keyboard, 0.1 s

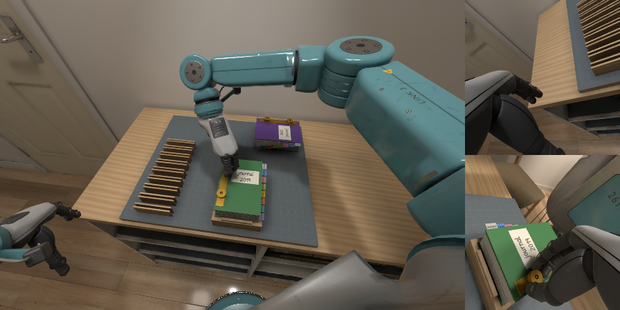R -16 389 290, -1 100 1, 36 1 -93, 17, tips 15 30 124, 24 63 125, 6 63 126. L -338 406 111, 3 100 -8, 39 -8 -92, 96, tips 15 12 123, 21 -106 124, 4 -106 125. Base. Head -23 50. Camera 508, 0 77 64, 100 0 0

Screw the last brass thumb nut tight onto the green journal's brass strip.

R> d1 e11 x17 thumb 1 8 -3 index -1 -4 -2 middle 0 -4 -2
